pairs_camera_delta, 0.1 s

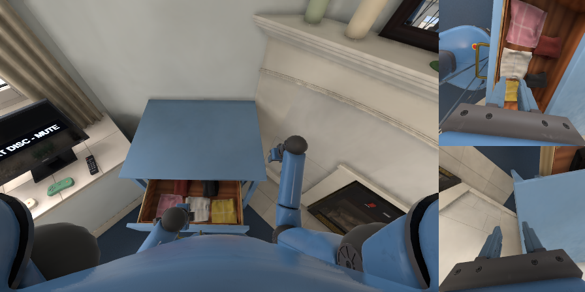R 276 67 798, 0 31 95, -100 0 0, 44. L -145 310 728, 0 34 94, 1 -94 34, 27. Base. Head 0 56. Camera 987, 0 -56 -83

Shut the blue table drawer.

R: position x=+0 y=+0 z=+0 | L: position x=+0 y=+0 z=+0 | base forward=-5 left=+0 turn_left=+0.0
